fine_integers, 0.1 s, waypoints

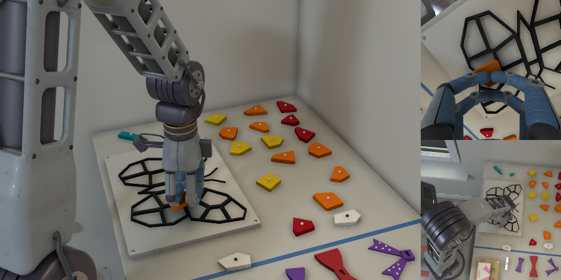R 582 270 842, 1 0 -100, 44 90 0, 0, tips 18 -8 130, 18 8 131, -18 6 130, -18 -6 130. Base. Camera 411 -519 1468, 23 82 -52, 95 -30 -5
58205,27020,84155,7068,30534,40,0,1842,-786,13011,1842,750,13078,-1842,601,12980,-1842,-600,12980,0,0,0

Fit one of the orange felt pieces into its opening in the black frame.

57088,26410,83289,7090,30567,-15,0,1842,-450,12825,1842,146,12738,-1842,129,12743,-1842,-128,12742,-3,-1,0
